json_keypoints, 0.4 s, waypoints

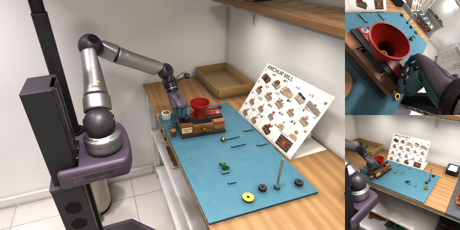R 430 169 87, 0 0 -100, 24 -97 0, 17, tips 17 24 107, 17 69 108, 6 43 72, -10 41 63, -22 40 55. Base. Camera 113 -862 748, 22 83 -51, 96 -28 -5
{"arm": {"points": [430.2, 168.8, 206.7, 426.0, 187.3, 86.8, 434.8, 151.1, 86.7], "thumb": [17.1, 24.3, 106.6], "index": [17.2, 69.5, 107.9], "middle": [6.4, 43.4, 71.9], "ring": [-9.7, 40.8, 62.9], "little": [-21.7, 39.6, 55.5]}, "base": [0.0, 0.0, 0.000]}

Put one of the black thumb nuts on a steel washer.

{"arm": {"points": [429.9, 169.1, 222.8, 425.9, 187.3, 102.9, 434.6, 151.5, 102.8], "thumb": [16.8, 24.2, 106.5], "index": [17.3, 69.5, 107.8], "middle": [6.4, 43.7, 73.0], "ring": [-9.7, 40.8, 64.9], "little": [-20.7, 38.6, 58.4]}, "base": [0.0, 0.1, 0.000]}
